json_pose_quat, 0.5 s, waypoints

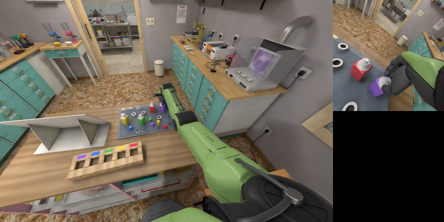R 764 -185 101, 0 0 -100, 100 -6 0, 26, tips 15 26 125, 24 66 126, 6 68 125, -10 40 66. Base. Head -17 46. Camera 127 -24 682, 66 -21 -72, -30 -95 0
{"arm": {"position": [0.764, -0.185, 0.101], "rotation": [0.002, -0.729, -0.684, 0.001], "gripper": 0.026, "thumb": [0.015, 0.026, 0.125], "index": [0.024, 0.066, 0.126], "middle": [0.006, 0.068, 0.125], "ring": [-0.010, 0.040, 0.066]}, "base": [0.000, 0.000, 0.000], "head": [-0.301, 0.801]}

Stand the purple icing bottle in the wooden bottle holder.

{"arm": {"rotation": [0.001, -0.730, -0.684, 0.002], "gripper": 0.018, "thumb": [0.015, 0.025, 0.125], "index": [0.024, 0.058, 0.125], "middle": [0.006, 0.058, 0.125], "ring": [-0.009, 0.040, 0.066]}}
